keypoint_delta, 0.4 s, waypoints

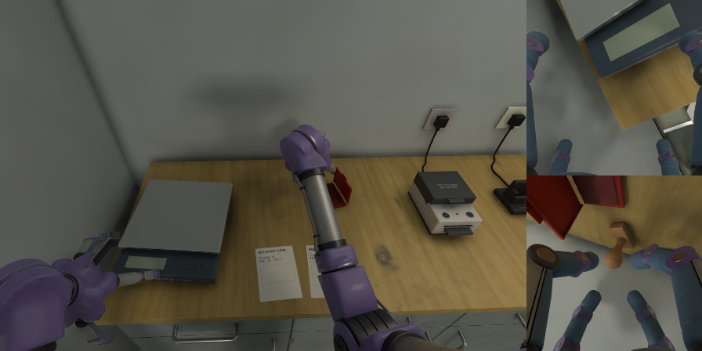R 148 603 695, 22 71 67, -86 -19 48, 60, tips 0 -40 179, 40 0 179, 0 40 179, -40 0 179. L -362 639 299, -12 88 47, 97 0 24, 195, tips 0 110 179, 110 0 179, 0 -110 179, -110 0 179. Camera 713, 0 70 72, 100 0 0

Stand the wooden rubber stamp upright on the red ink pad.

R510535535490497506512503494t500508500i490500500m500493500r507500500 L500500500
